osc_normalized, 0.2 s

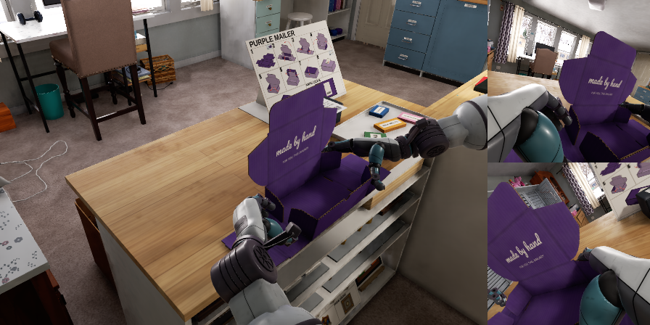R 528 -109 46, -2 91 -40, 100 1 -3, 119, tips 21 -40 134, 30 154 136, 6 156 136. L 509 171 63, 1 -79 -62, -97 14 -19, 68, tips 21 -14 154, 30 -102 155, 6 -103 155. Base. Camera 105 647 652, 61 -56 -57, -68 -74 0

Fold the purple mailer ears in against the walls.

[0.006, -0.001, 0.000, 0.000, 0.000, 0.000, -1.00, 0.000, -0.008, -0.008, 0.000, 0.000, 0.000, 0.000, 0.000, 0.000, -0.024, 0.068, 0.033, 0.114, -0.139, -0.123, -0.17, 0.000, 0.000, 0.000, 0.000, 0.000, 0.000, 0.000, 0.000, 0.000, 0.000, 0.000, 0.000]
